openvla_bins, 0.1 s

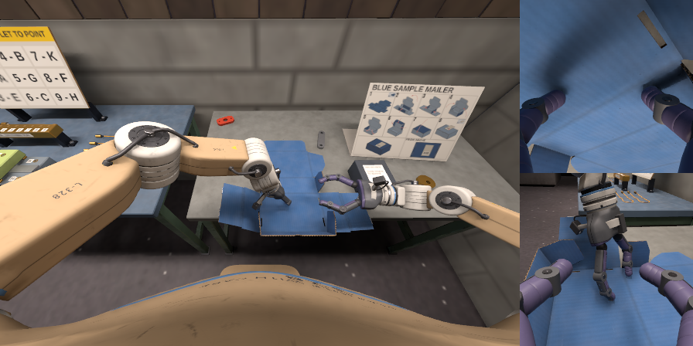R 195 56 527, -97 -4 22, 16 -80 57, 59, tips 0 -38 146, 0 37 146. L 65 85 665, 24 33 92, -77 -51 38, 67, tips 0 39 146, 0 -45 147. Base. Head 0 54. Camera 1410, 0 -58 -81

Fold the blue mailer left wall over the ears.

128 128 128 128 128 128 121 128 128 128 128 128 128 127 128 128 128 128 128 133 128 128 128 128 130 128 128 128 128 128 128
